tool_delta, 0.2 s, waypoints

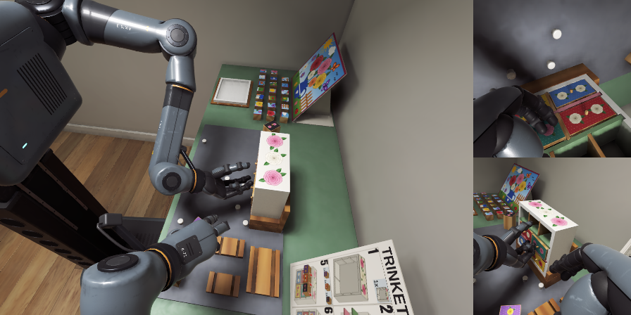R -85 479 183, -19 91 38, 89 0 45, 96, tips 17 -11 122, 29 103 124, 6 106 125, -13 40 67. L 36 540 383, 95 -14 27, -14 -99 -2, 59, tips 17 -9 124, 27 -84 125, 6 -84 125, -13 -40 66. Base. Camera 719, 1 77 64, 100 -2 0

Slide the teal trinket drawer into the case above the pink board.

R500500500t501499500i500502499m500500500 L497499507500500500501t500500500i500500500m500500500r500500500 B500500500
